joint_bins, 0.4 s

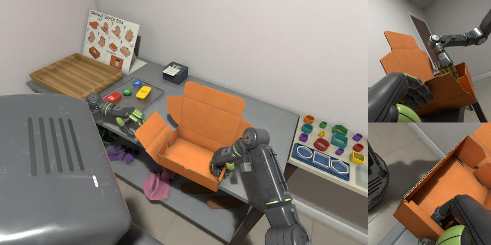R joints 60 29 -51 84 82 -96 -56, 483 -129 871, 1 -22 -97, -21 95 -22, 3, tips 19 40 122, 20 59 124, 4 57 122, -12 55 120, -27 60 109. L joints 29 54 -25 78 138 -77 -74, 456 261 911, -1 -70 -71, -28 68 -67, 49, tips 15 -15 124, 21 -79 125, 4 -79 126, -13 -79 121, -28 -82 110. Torso joints 382. Base. Camera 24 -178 1564, 63 32 -70, 50 -86 6

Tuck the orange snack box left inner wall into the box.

128 128 128 128 128 128 128 0 128 128 128 128 128 128 128 128 128 128 128 128 128 128 128 136 110 125 147 115 139 128 168 128 130 128 128 126 128 128 126 128 128 126 128 128 126 128 128 128 128 128
